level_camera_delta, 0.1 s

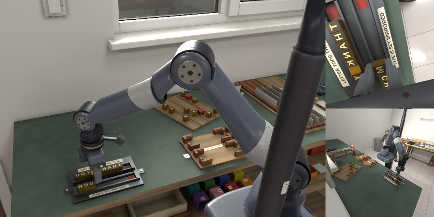R -201 670 721, 1 100 0, 38 0 -93, 23. Base. Camera 728, 1 50 86, 100 -1 0

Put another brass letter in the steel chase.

R501505500500500501477 B500500500
